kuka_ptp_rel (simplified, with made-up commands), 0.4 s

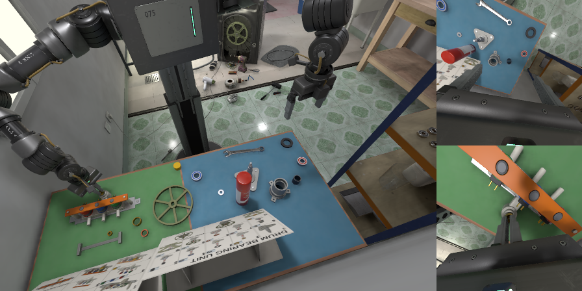R joints 72 70 -116 98 -47 -11 -107, 363 -520 71, 0 0 -100, 67 -74 0, 5. L joints 117 31 -121 93 -73 22 149, 565 287 384, 0 0 -100, 0 100 0, 110. Torso joints 940. Base. Camera 904 -126 852, -56 18 -81, 39 92 -6

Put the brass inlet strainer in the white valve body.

R: PTP_REL {A1 -0.58, A2 -0.68, A3 -0.84, A4 -0.84, A5 1.42, A6 0.05, A7 -0.14}
R: GRIP(0.0)
L: PTP_REL {A1 -0.06, A2 0.02, A3 -0.02, A4 -0.01, A5 0.05, A6 -0.05, A7 -0.01}
